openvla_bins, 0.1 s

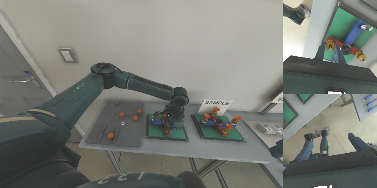R 380 155 206, 0 79 61, 91 25 -33, 110. L 144 177 486, 0 80 60, -10 -60 79, 28. Base. Camera 506, 0 -80 -61

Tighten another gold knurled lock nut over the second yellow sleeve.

128 128 128 128 128 128 255 128 128 128 127 93 102 84 128 128 128
